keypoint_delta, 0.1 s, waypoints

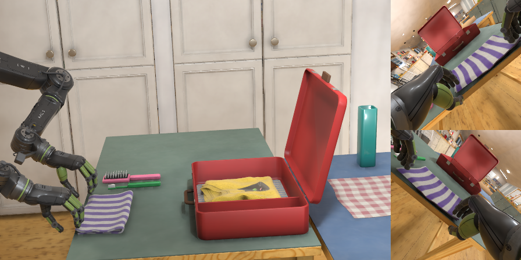R -356 647 1441, 29 95 7, 93 -30 20, 31, tips 15 24 124, 21 70 125, 4 69 126, -12 70 122, -28 72 109. L -356 642 1651, 33 94 -4, -93 34 12, 30, tips 15 -24 124, 21 -69 125, 4 -70 125, -12 -70 122, -28 -72 109. Base. Camera 672, -1 28 96, 100 5 0

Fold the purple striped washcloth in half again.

R491501499504499501496502499t500499500i500500500m500500500r500500500l500500500 L493499501494501501503499500t500501500i500499500m500500500r500500500l501500500 B500500500
